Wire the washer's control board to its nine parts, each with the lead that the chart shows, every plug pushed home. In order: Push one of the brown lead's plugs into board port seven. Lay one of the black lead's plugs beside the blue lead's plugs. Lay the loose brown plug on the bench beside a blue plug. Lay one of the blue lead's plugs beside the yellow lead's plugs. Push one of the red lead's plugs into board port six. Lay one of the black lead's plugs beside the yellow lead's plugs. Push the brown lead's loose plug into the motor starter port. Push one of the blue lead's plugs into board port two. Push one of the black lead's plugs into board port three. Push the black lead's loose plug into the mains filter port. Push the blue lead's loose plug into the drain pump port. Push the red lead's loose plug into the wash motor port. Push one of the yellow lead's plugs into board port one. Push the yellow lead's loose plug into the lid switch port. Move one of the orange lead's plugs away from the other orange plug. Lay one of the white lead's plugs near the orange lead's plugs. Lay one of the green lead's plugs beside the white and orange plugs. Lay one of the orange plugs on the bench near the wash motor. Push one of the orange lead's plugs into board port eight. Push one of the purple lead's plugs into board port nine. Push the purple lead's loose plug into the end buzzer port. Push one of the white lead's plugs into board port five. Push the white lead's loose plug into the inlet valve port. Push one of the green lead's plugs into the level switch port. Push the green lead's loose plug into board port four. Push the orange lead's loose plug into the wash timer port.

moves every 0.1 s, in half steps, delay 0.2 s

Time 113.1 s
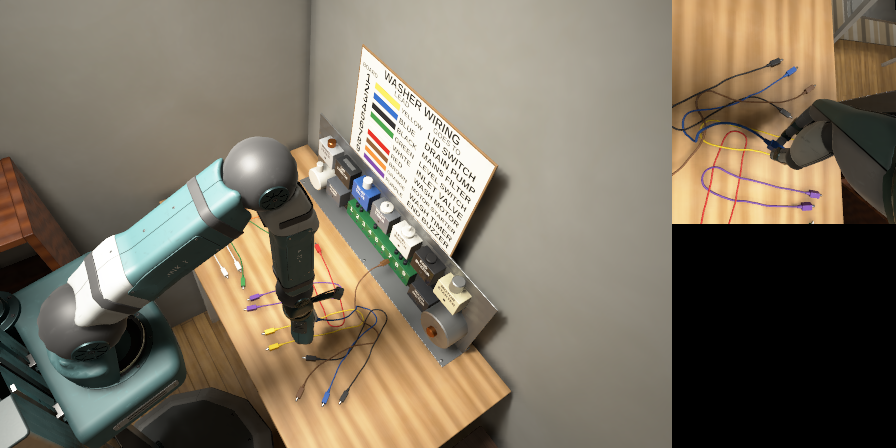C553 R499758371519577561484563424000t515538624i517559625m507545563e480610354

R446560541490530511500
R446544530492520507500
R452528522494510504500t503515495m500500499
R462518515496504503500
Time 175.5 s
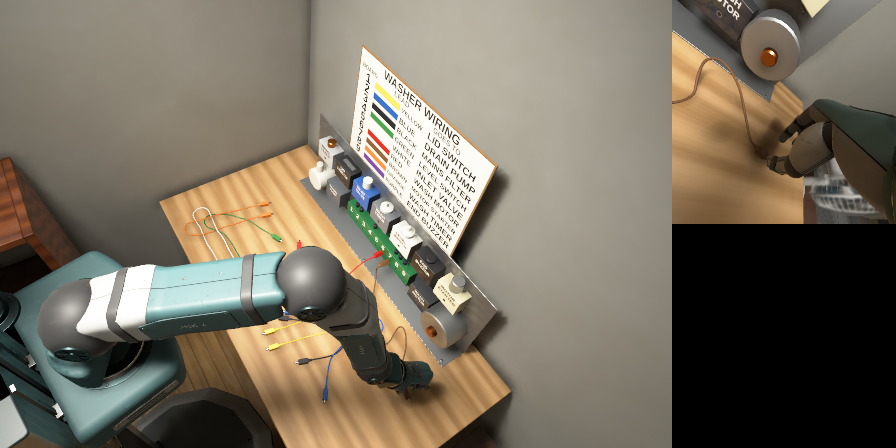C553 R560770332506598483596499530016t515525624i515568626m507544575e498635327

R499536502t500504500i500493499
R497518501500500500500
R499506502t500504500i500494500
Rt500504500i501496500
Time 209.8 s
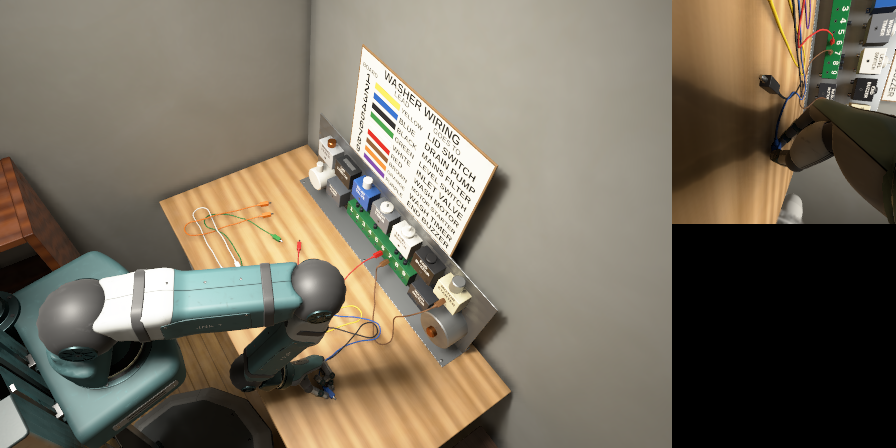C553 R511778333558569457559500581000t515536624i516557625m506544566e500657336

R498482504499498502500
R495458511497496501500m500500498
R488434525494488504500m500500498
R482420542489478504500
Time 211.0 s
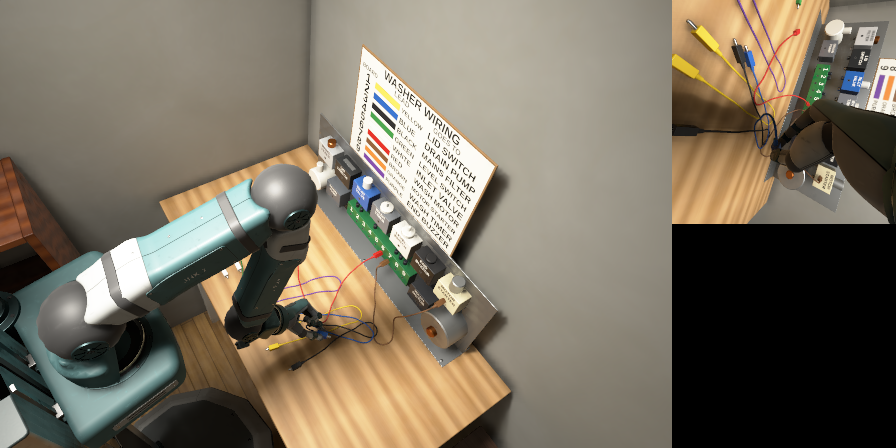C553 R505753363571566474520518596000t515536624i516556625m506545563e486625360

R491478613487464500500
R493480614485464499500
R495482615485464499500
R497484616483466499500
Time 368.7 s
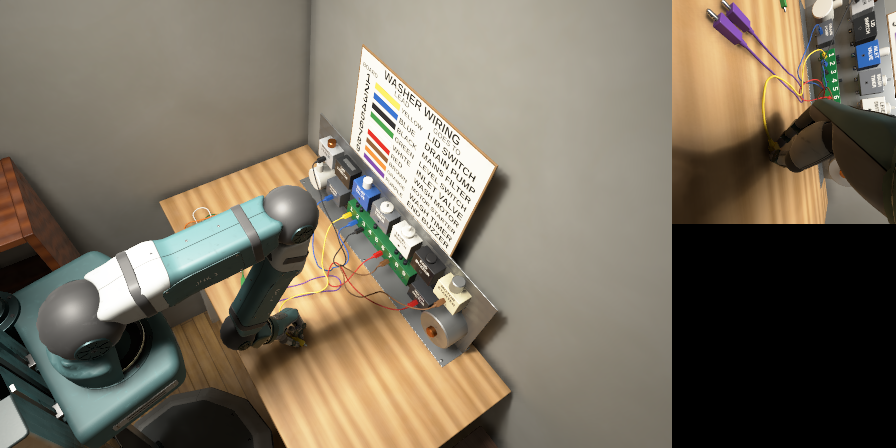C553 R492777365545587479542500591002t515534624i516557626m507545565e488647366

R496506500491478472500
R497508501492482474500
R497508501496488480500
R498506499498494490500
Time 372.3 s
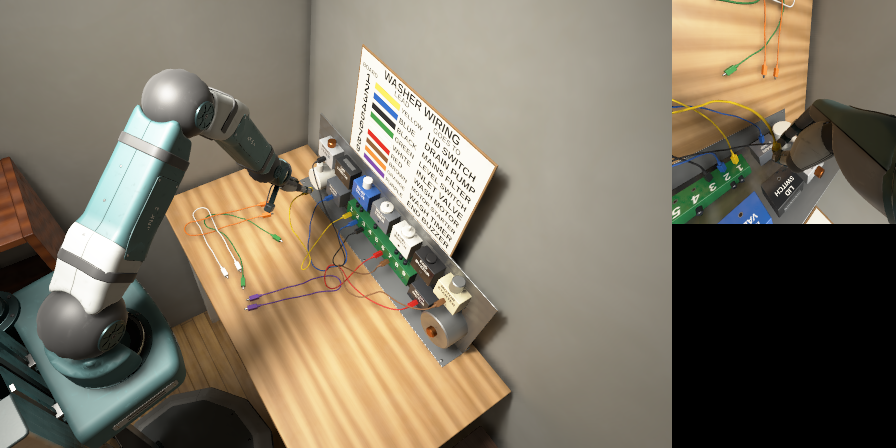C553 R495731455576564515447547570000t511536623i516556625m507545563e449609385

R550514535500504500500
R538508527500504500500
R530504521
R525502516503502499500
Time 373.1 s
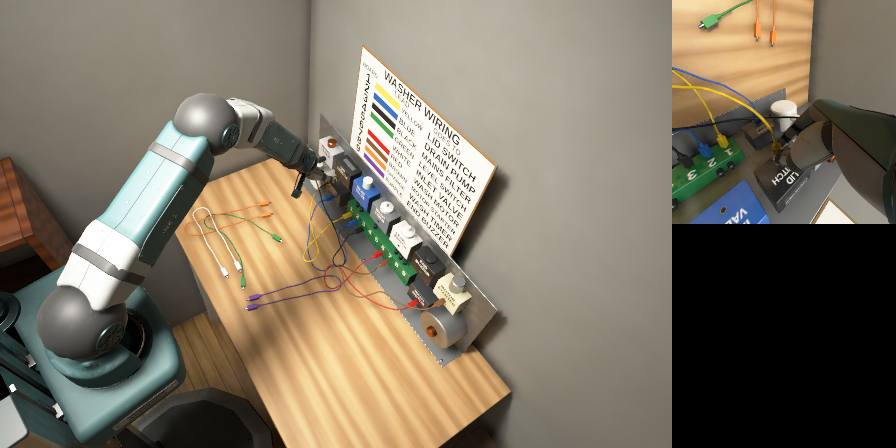C553 R510734466576563511450547573000t511536623i516556625m507545563e455621389

hold
hold
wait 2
R499500497504504502500
R502500496510510502500
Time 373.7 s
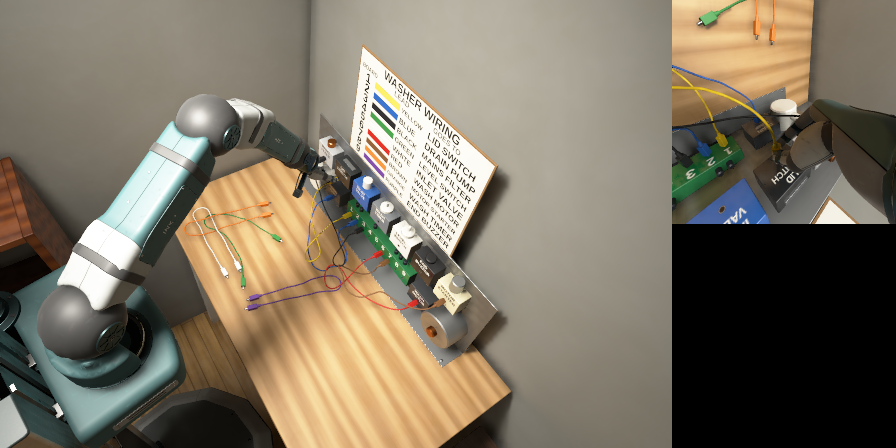C553 R510734466576563511450547573000t511536623i516556625m507545563e455621389

R503500495512510503500
R502500496510508502500
R503500499506506501500
R504500502
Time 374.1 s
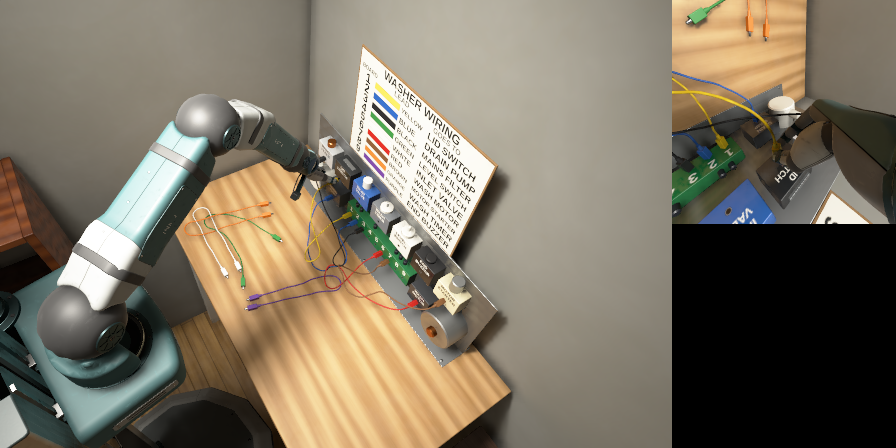C553 R511734465576564511454542578000t511536623i516556625m507545563e455621388

R505500503
R507500503
R507500503
R507500503
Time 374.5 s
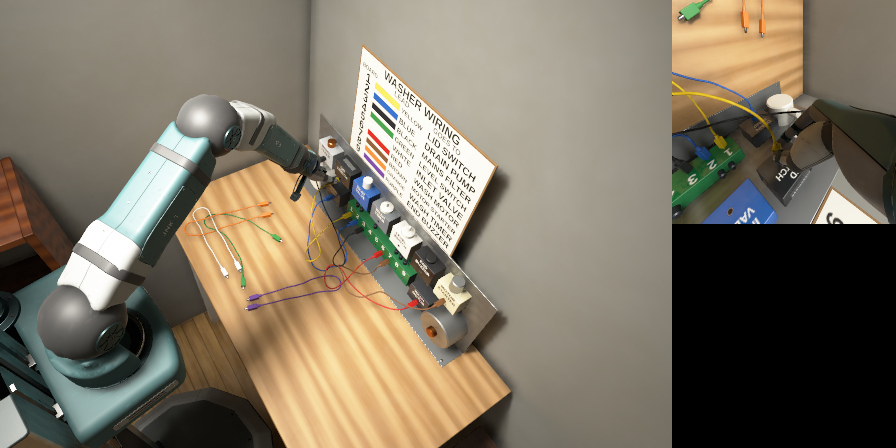C553 R512734465576564510455540580000t511536623i516556625m507545563e456621388

R509500504
R513500506500502500500
R514500507
R516500508
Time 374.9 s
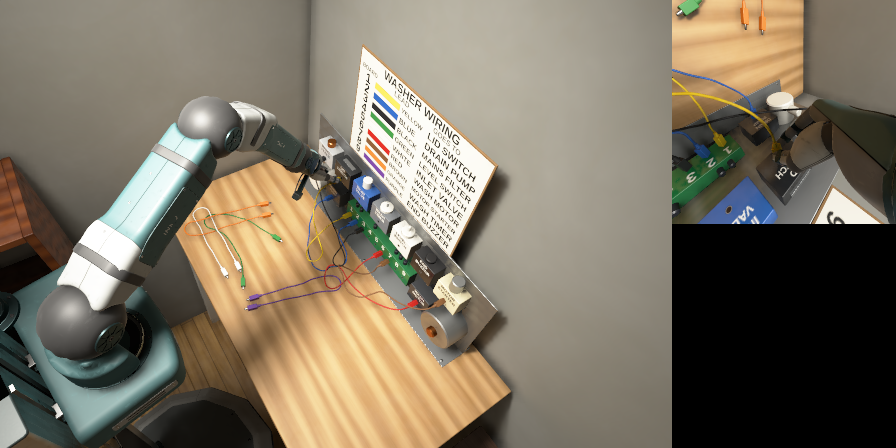C553 R513734466576564510456540580000t512536623i516556625m507545563e456622389

R518500509
R520500509
R522500510
R524500509503502499500
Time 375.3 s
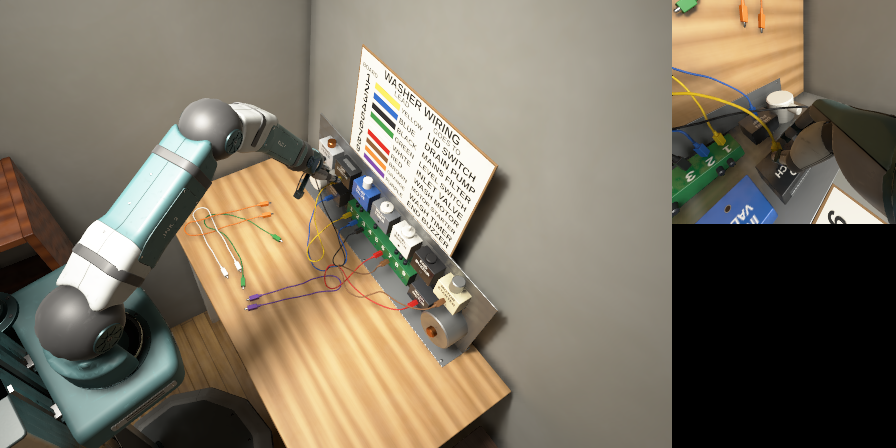C553 R513734467576564509456541580000t513536624i516556625m507545563e457623389

hold
R518500504
hold
hold
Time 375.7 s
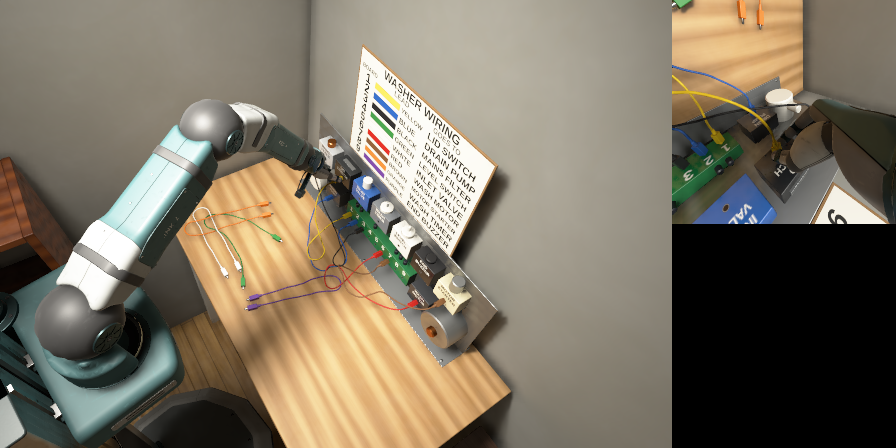C553 R514734467576564509456540581000t513537623i516556625m507545563e457624389

R511500501500500500500
R503500499t503518494i503481492
R500500500t501506498i501493498
Rt501499500i501501500
Rt501497500i500503500
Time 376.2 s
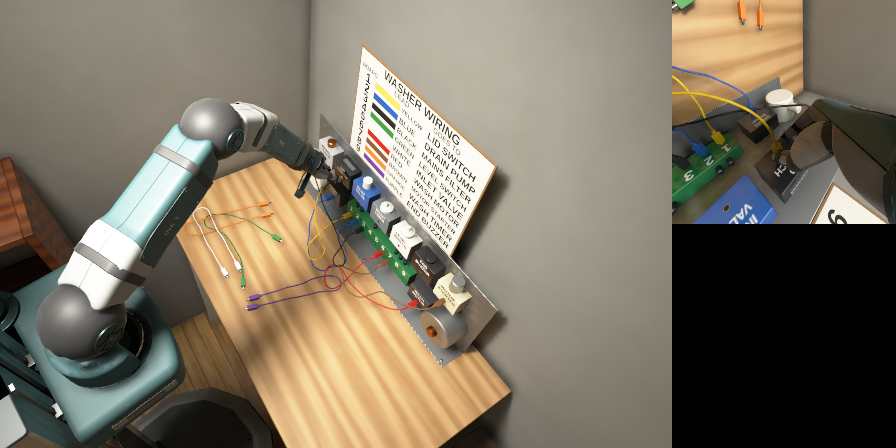C553 R514734467576564509456540580000t512536624i516557626m507545563e457623389

Rt501495500i500504500
R503500499500500500500t502493500i499506499m500498503
Rt502496500i499506499m500499503
Rt501498501i499503500m499499507
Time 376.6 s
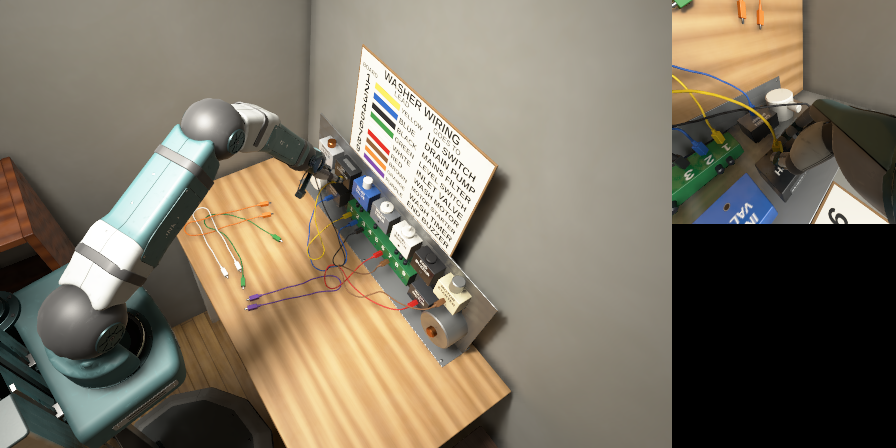C553 R515734467576564509456540581007t514531624i516562625m507545564e457623389

R496498500m499500505
R483490494500498500500
R469482486i500499500m500500502
R457478478500496500500m500500502
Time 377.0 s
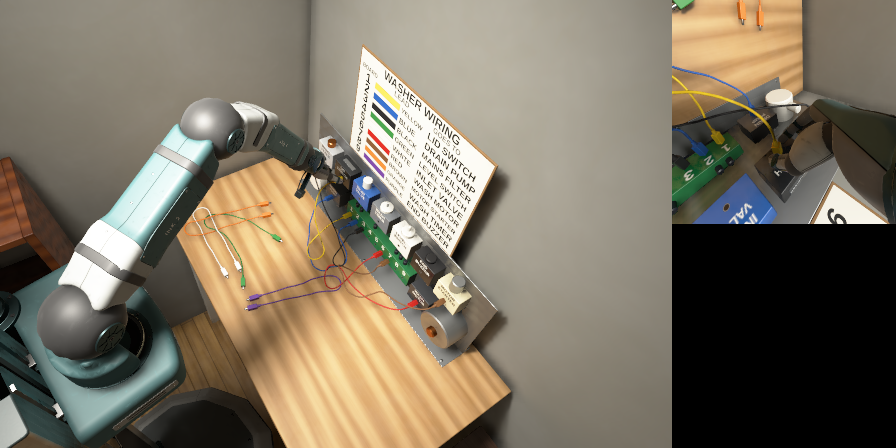C553 R513733467576564510456540580011t515529624i515566626m506544570e456622388

R449478472500494500500m500500502
R435480459500494500500m500500502
R423484448501494503500m500500502
R409490453504500506500m500500502
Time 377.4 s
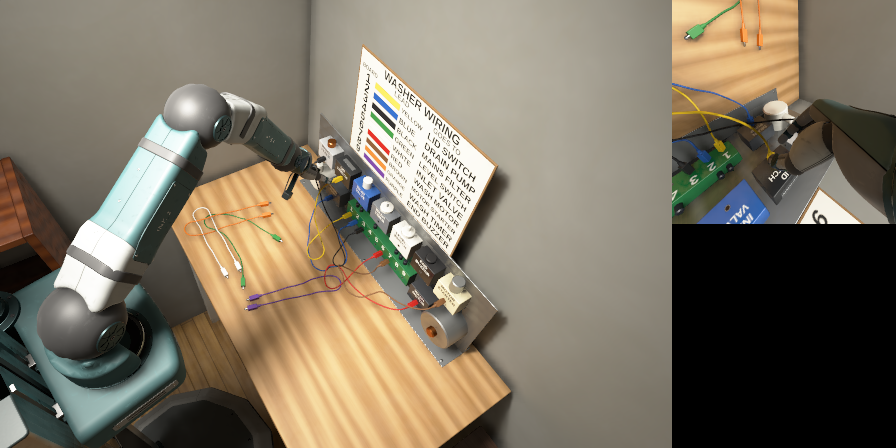C553 R504729462576564512453540579011t515529625i515565626m506543572e453615387

R402498469509506513500t501497500i500502500
R400510497516514523500
R400520519519522531500
R401526533521526536500t500499500
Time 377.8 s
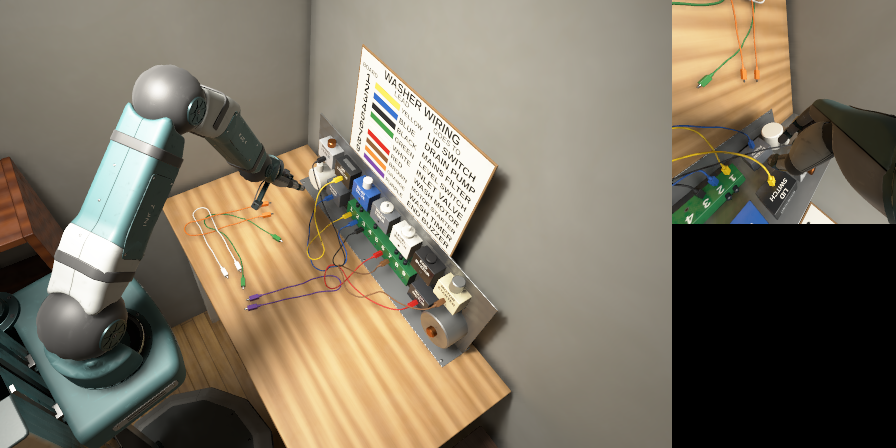C553 R482729454570570515453530583013t515527625i515567626m506543574e443605384

R403530536521526536500
R415542531518522533500
R431552525514518526500
R456554515509510518500
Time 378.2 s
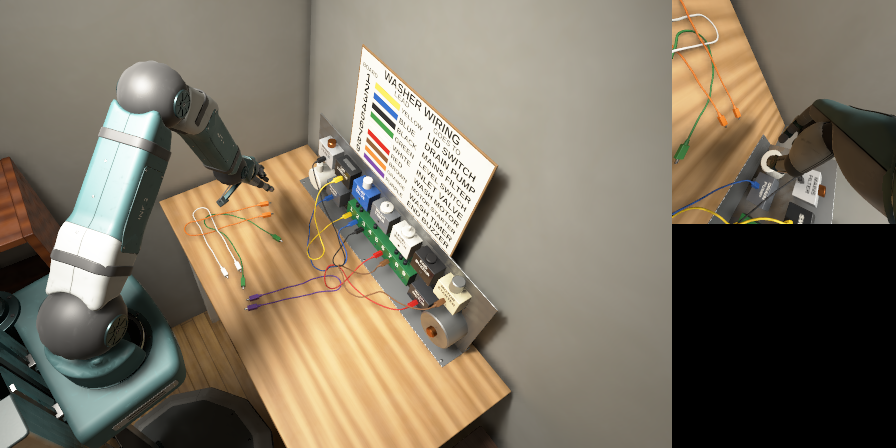C553 R462736461553583515464507593014t515526625i515567626m506543574e437609390

R479546508
R493526501
hold
R498500499
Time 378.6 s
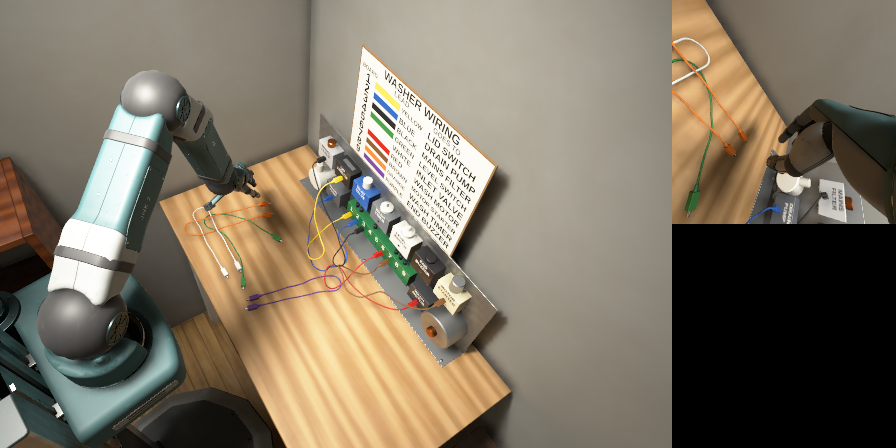C553 R457745463547587516468500595014t515526625i515567626m506543574e435616394

hold
hold
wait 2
R503518512499506506500t500499500i500501500
R505540527499512513500
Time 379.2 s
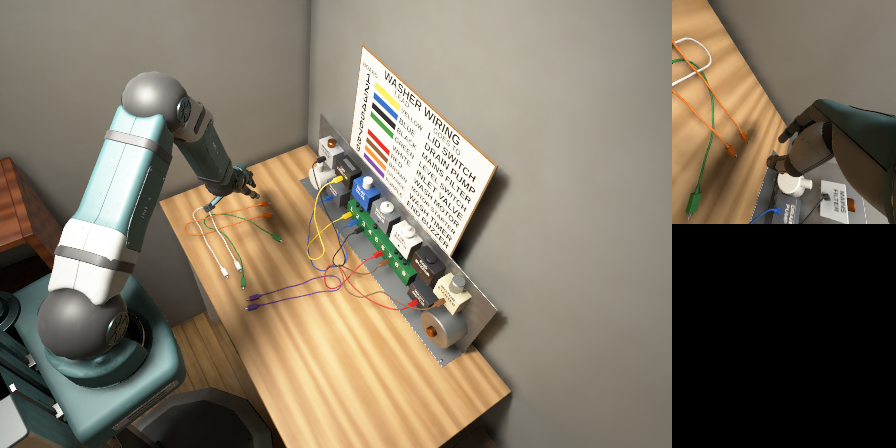C553 R456745463547587516468500595014t515526625i515567626m506543574e435617395

R509562542495518520500
R512576550495524524500
R513582552495526524500
R510582549497522521500
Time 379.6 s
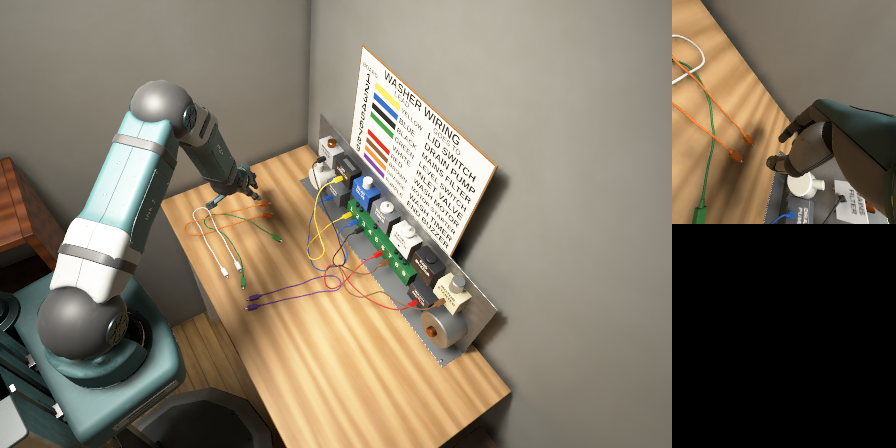C553 R458755469539592509478500597015t515525624i516568626m506543574e437629400

R505574536498516514500
R500564518
R499548506501502503500
R497534501
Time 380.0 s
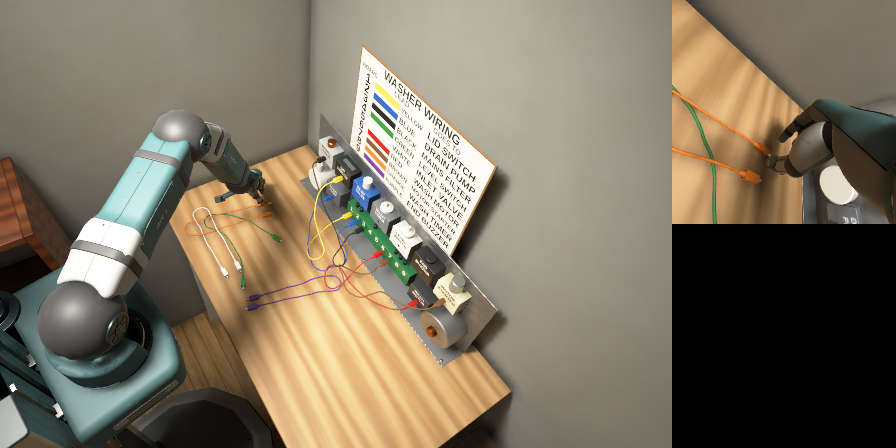C553 R459771478528596502492501600015t515525624i516568626m506543574e438646403

R498518499
hold
hold
Rt500506500i500495500
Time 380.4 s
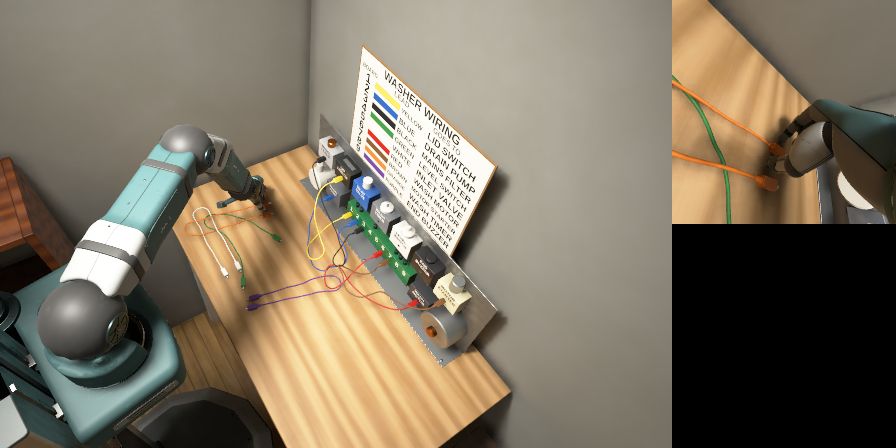C553 R459778478527596502492500600015t515525624i516568625m506543574e438651404

hold
Ri500494500
Rt500505500i500494500
Rt500504500i500494500
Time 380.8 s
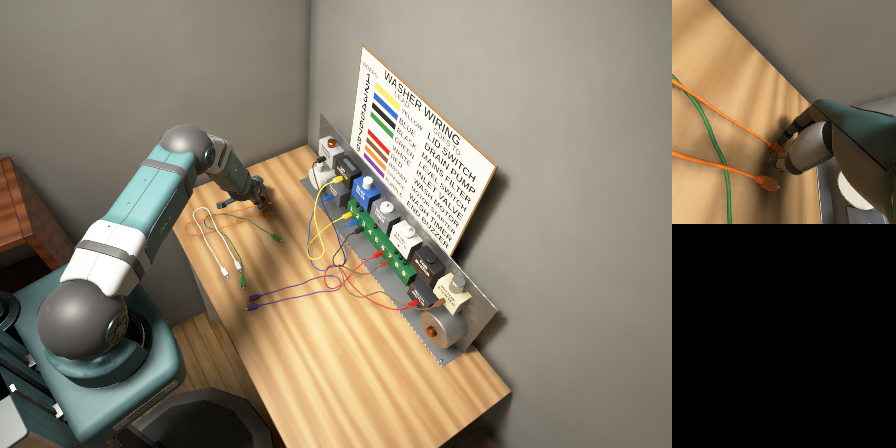C553 R459777478527596502492500600009t515530625i516564626m506543574e438651404

Rt500505500i501494500
Rt500505500i501493500
Rt500503499i501495498
Rt501509497i502490496m500500498
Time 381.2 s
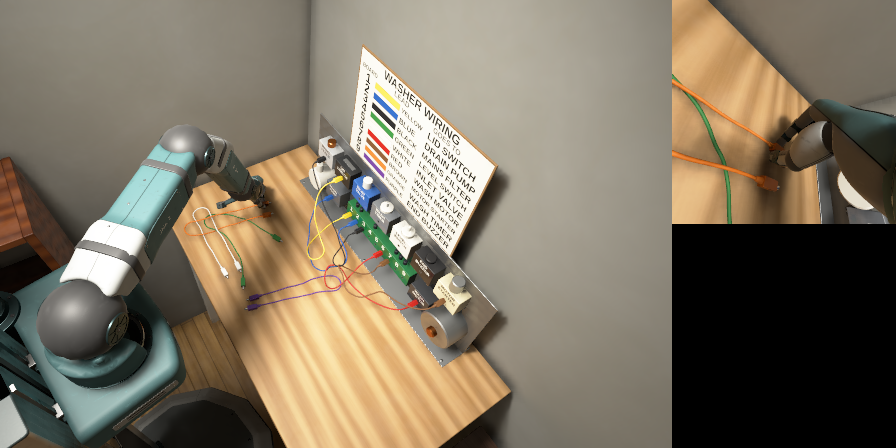C553 R459777478527596502492500600002t515534625i516559626m506543574e438651404

Rt501515494i502485493m500500497
Rt501511496i502489496m500500497
Rt500506498i501493498m500500497
Rm500500497
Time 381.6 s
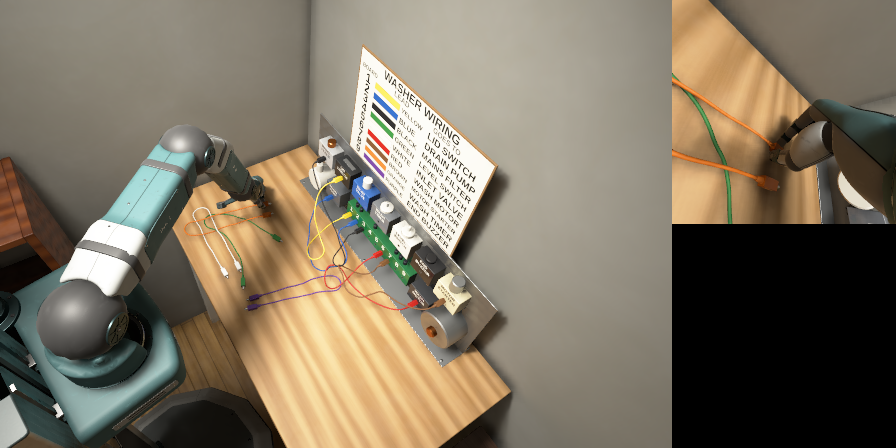C553 R459778478527596502492500600000t516535624i516557625m506543572e438651404

Rm500500497
Rm500500497
hold
Rm500500497
hold
R501490503497496496500
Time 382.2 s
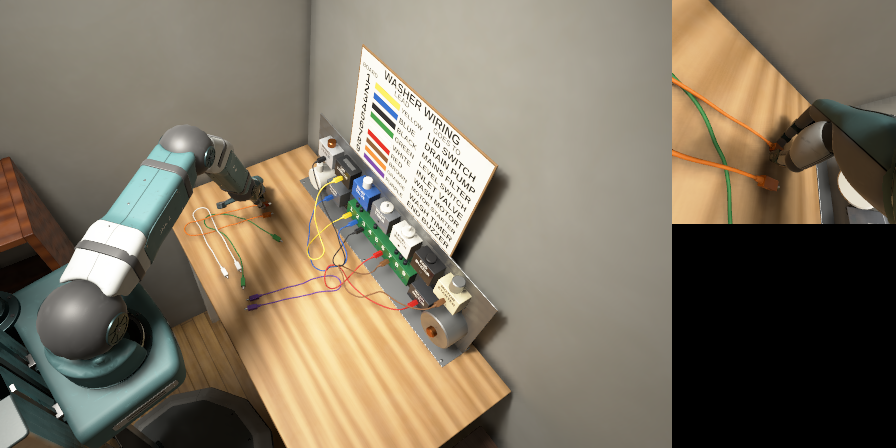C553 R459777478527596502492500600001t515534624i516557626m506544567e438651404

R500472504493486490500t501507498i501494498m500501498
R498464508490474484500
R494472513484462477500
R491484515480452471500
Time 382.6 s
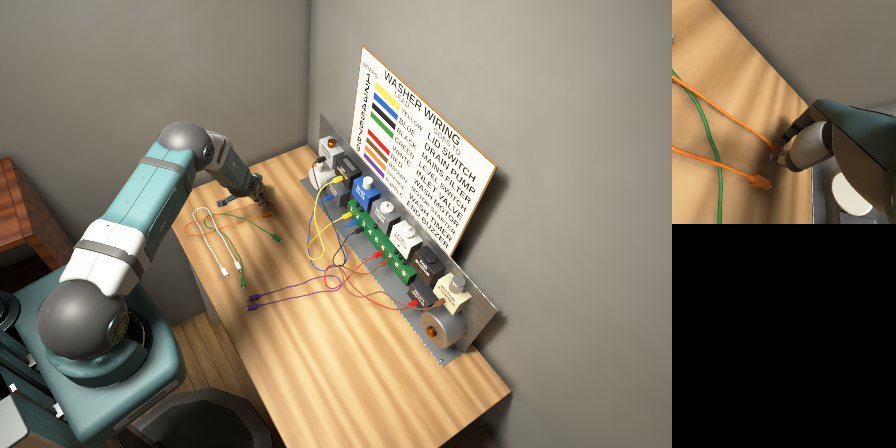C553 R459773479533594501483505598002t516535624i516557626m506545564e438647404

R488492516479446470500
R488494516479444470500t500508498i501492498
R489496515479444470500
R490496513480442473500t501509497i502491496m500500499
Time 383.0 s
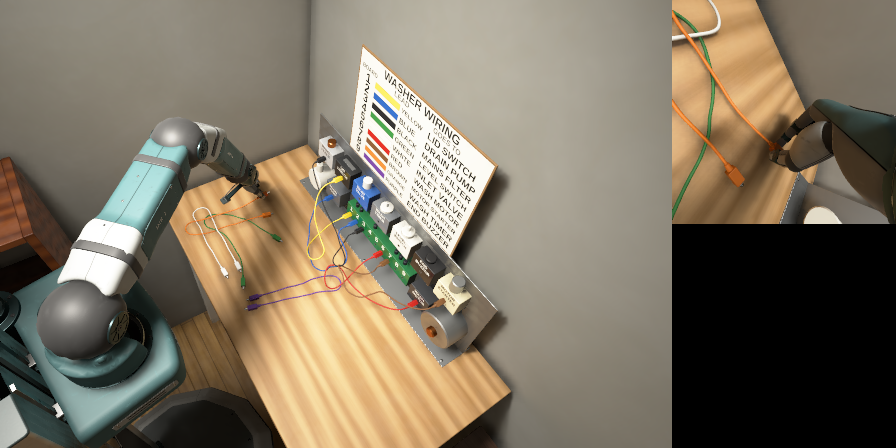C553 R457770482552585504451526583002t516535624i516558626m506545564e435647404

R488496512480442473500t501510497i502489496
R488498512481442475500t501512496i502488495
R486500511481442475500t501513496i502486495
R485504508482440476500t501515495i503485494
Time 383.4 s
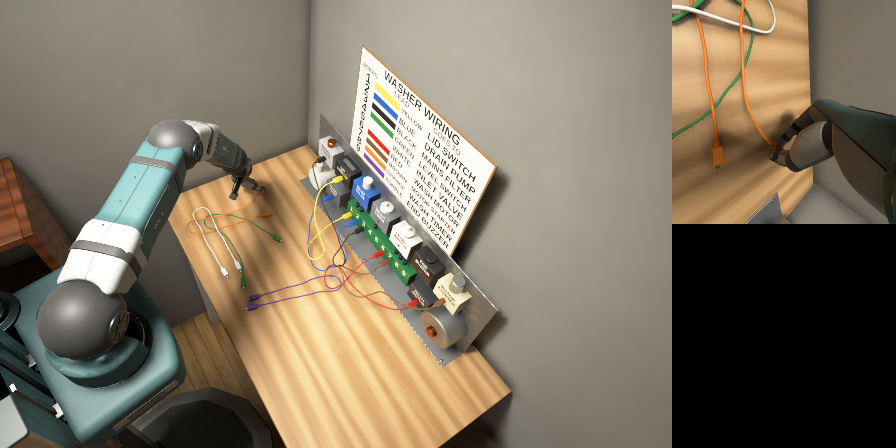C553 R456769485564575517430548552001t516535624i516557625m506545563e432650405

R484506506482440478500
R484508506483438479500
R484508506483438481500
R486508507483438481500
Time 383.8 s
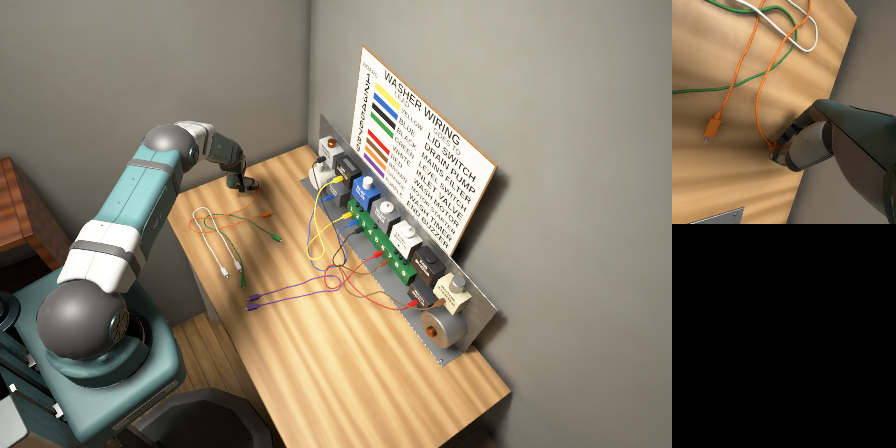C553 R452770488564568536425565512000t516536624i517557625m506545563e429654406

R486506507483438483500
R486506507483438483500
R486508507484438486500
R481508511486440487500t501513496i501486495
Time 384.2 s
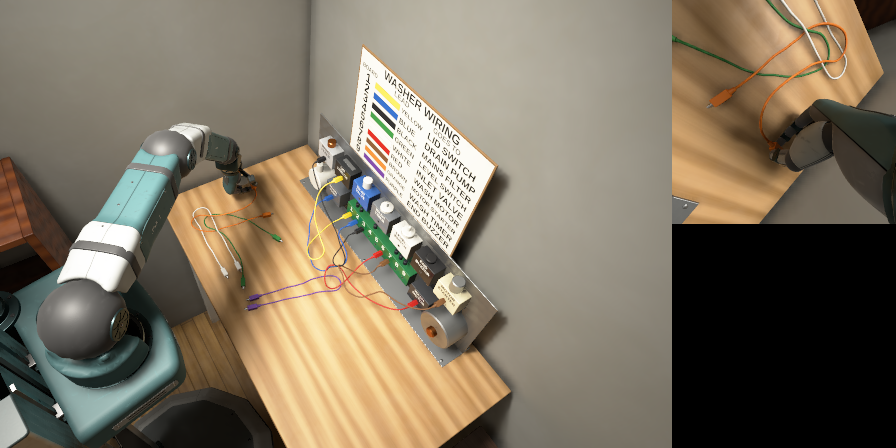C553 R449772489554566553435572476000t516536624i518557625m506545563e428657406

R474512519487444490500t501511496i500488495
R467512524490456493500t501507498i500493498
R464514525494472495500t501506498
R473510520498484499500t500506498i501493498
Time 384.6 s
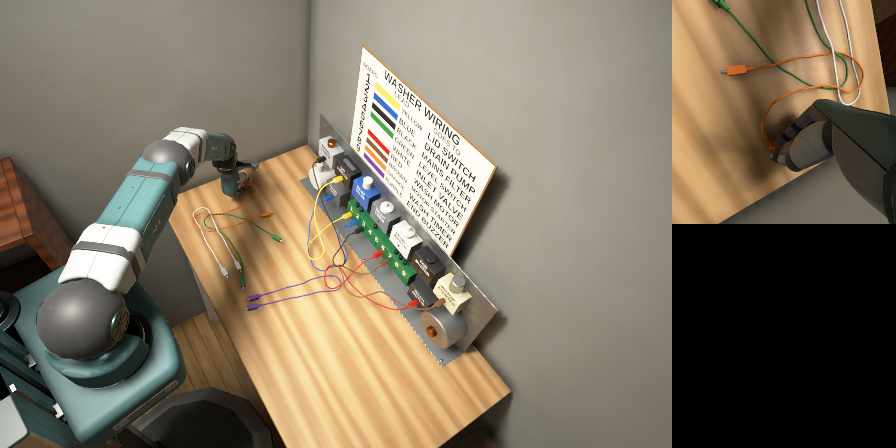C553 R443774493534568565458573445001t516536624i516557625m507545563e426663406

hold
Rt500503499i501496499
R500500500500500500500t500501500i501500500
Rt500498500i500502500
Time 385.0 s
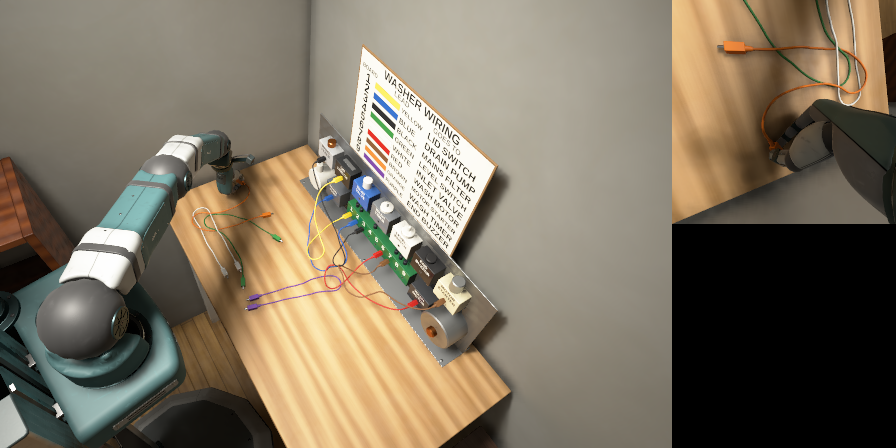C553 R439775496528569567465572440002t517535624i516558626m507545563e424672405

Rt500496500i499504500
Rt500494500i499506499m500500502
Rt499495500m500497504
Rt499498500m500500505
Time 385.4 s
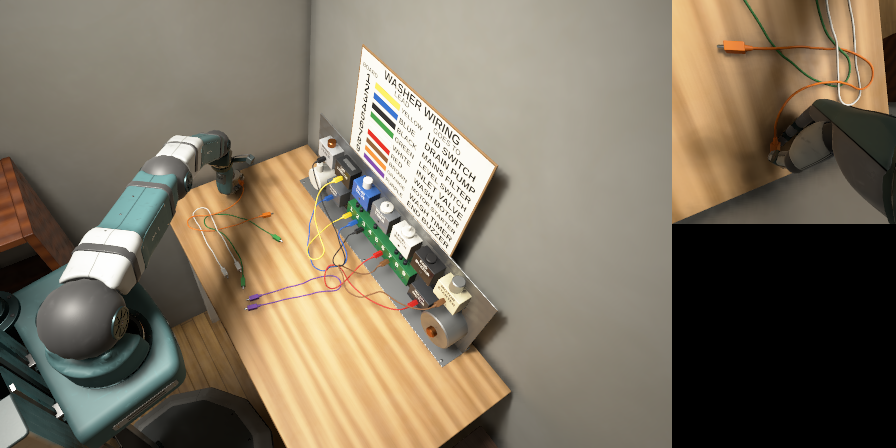C553 R439776497528569567465572440006t517532624i516561626m507545563e423673405

Rm500500504
Ri499501501m500500502
Rm500501504
hold
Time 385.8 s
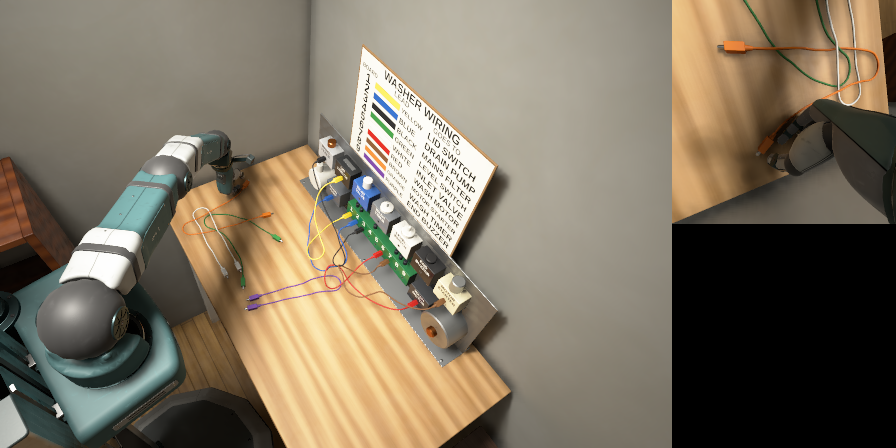C553 R439775497528569567465572440010t516529624i516564625m507544568e423672405

Rm500501503
Rm500500502
R500488500t499497500i499506500
R500468500i500507500m499500502
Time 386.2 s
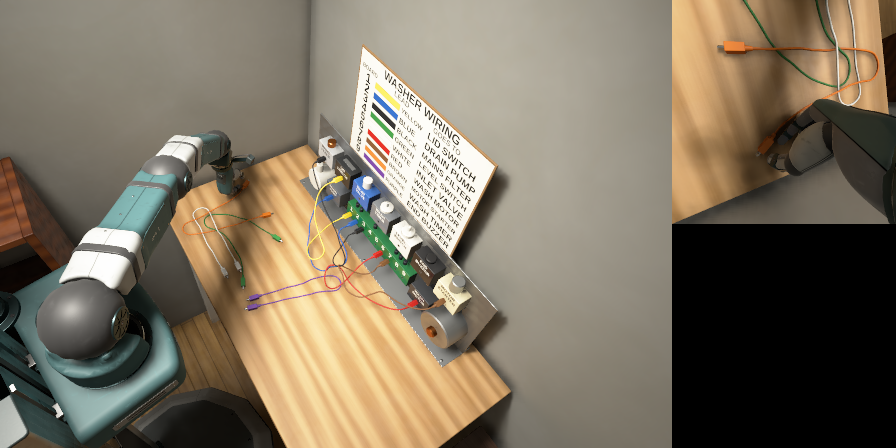C553 R439775496528569567465572440010t516529624i515564625m507545572e423672405

R500442500i500504500m499499501
R501420498500502500500t500499500i501500500m500499501
R501416489504514502500i500499500
R502430472506536505500i500499500
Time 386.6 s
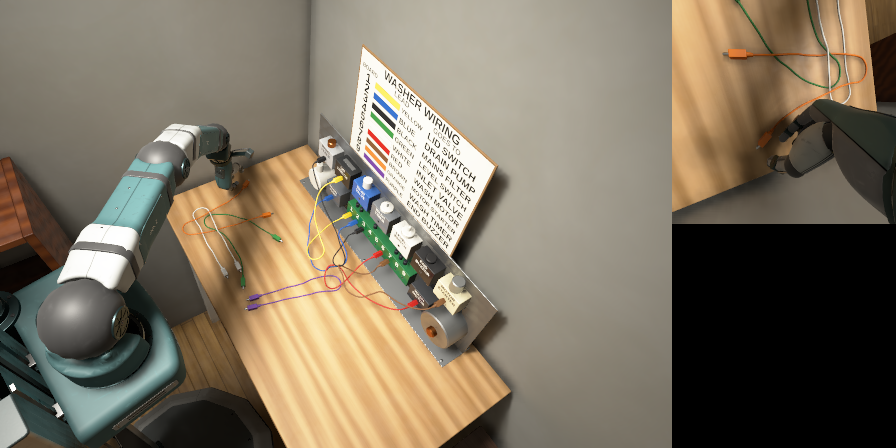C553 R439765496528569567465572440015t515526624i515569626m506544574e424659407

R503454457508554511500
R503476451511562514500
R503490451513562515500
R503492451513564515500
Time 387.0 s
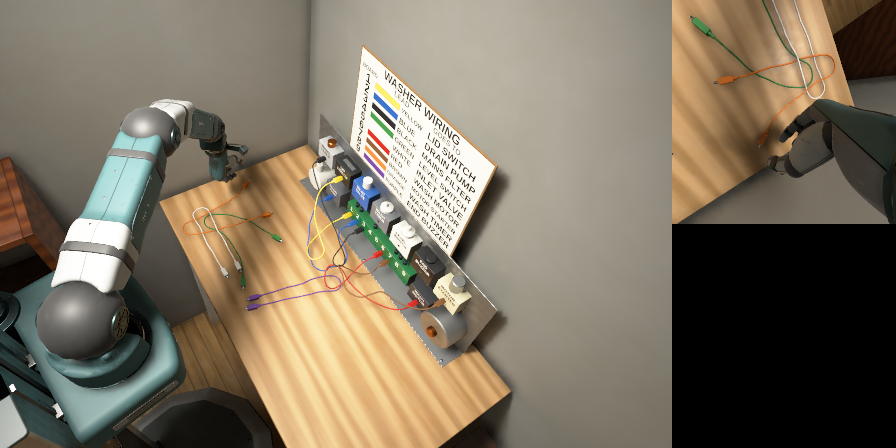C553 R440754490543567561447573457015t515526624i515568626m506543574e423643406

R502492453512564517500
R504492453511562519500
R506492454511562519500
R506492454513562519500
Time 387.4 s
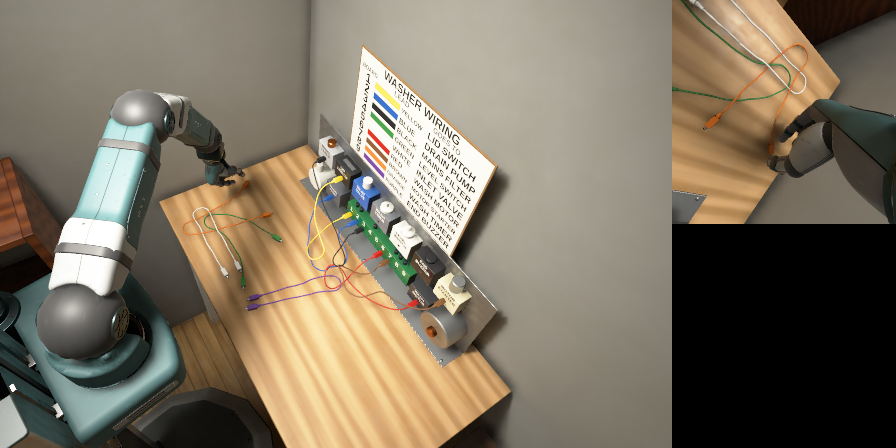C553 R441753479559568543427568494015t515526624i515568626m506543574e424632403

R506492454514562522500
R506492454514562522500
R508492455513560524500
R509490453513560524500
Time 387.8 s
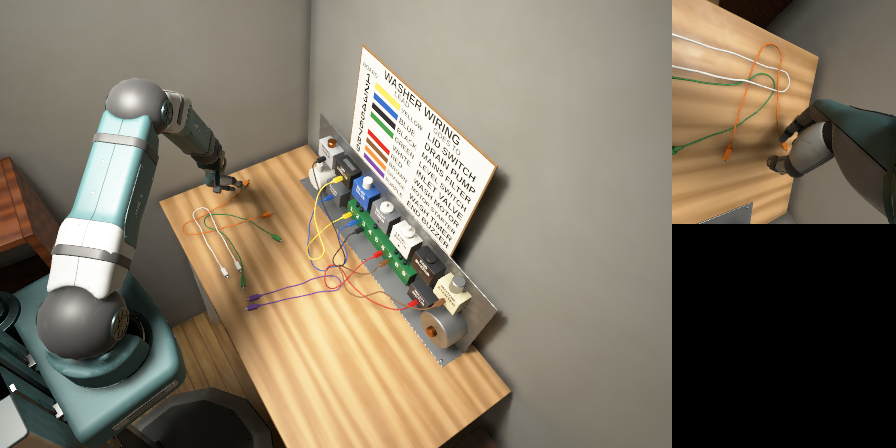C553 R443751467563575519425553540015t515526624i515568626m506543574e426622399

R511490454513560524500
R511492454515560525500
R511492454514560526500
R511492454514560526500
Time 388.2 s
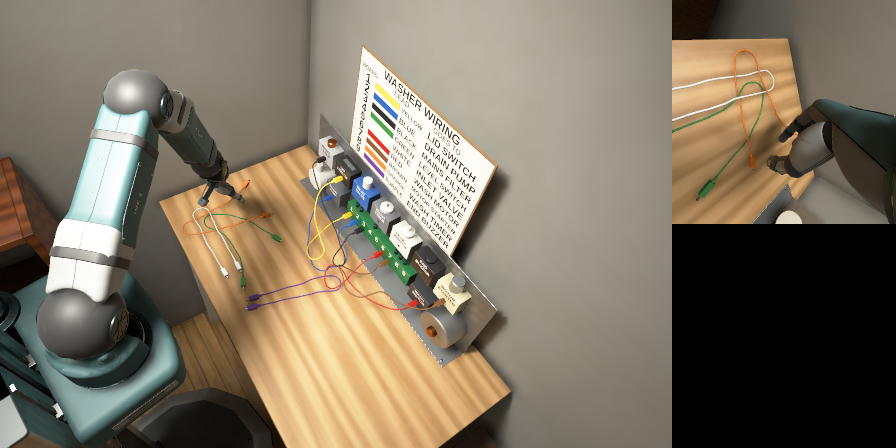C553 R444750458555583504439537570015t515526624i515568626m506543574e428617397

R513492453516558527500
R513492453516558527500
R513492453518558528500
R514492451518558528500
